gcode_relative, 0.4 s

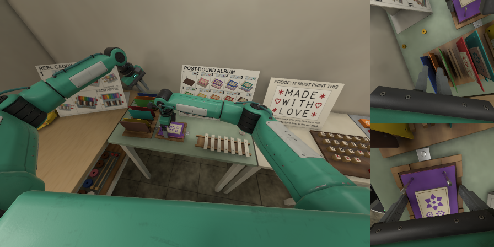R 563 125 828, 0 0 -100, 99 -12 0, 110. L 716 271 972, 19 -34 -92, -73 57 -37, 18. Camera 133 7 1391, 64 4 -77, 6 -100 0

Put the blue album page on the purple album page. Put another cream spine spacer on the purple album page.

T1 G91 G1 X-8.2 Y-25.0 Z23.0
T2 G91 G1 X20.4 Y20.8 Z-5.4 A6.8 B0.7 C15.2 S17.9
